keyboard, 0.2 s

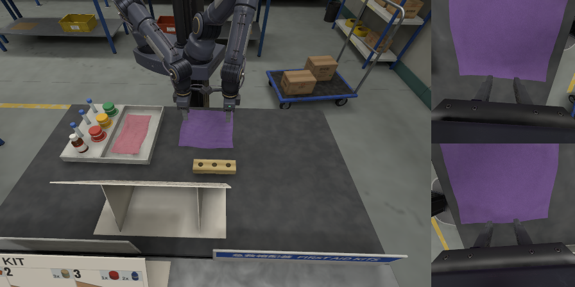R -129 662 715, 0 100 1, -5 1 -100, 40. L 62 662 703, 0 100 0, 5 0 100, 40. Base. Camera 747, 1 77 63, 100 -1 0

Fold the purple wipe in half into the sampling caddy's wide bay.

R> f7 w1 L> f7 w1
